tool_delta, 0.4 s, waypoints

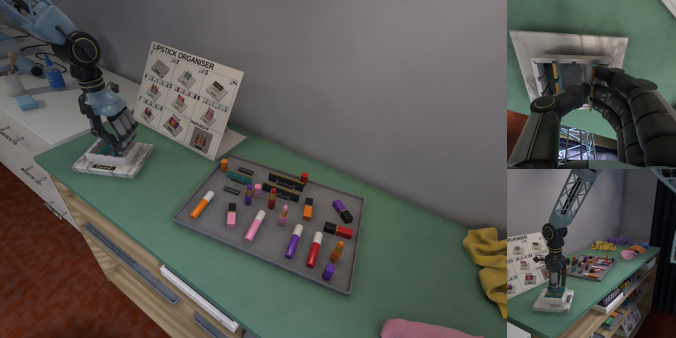R -379 510 687, 13 99 -1, 99 -13 -10, 0, tips 0 -12 176, 30 11 178, 0 11 178, -30 10 178. Camera 581, 5 65 76, 100 -8 0

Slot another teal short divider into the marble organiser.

R500499509500500500500t500510496i500495498m500495498r500496498
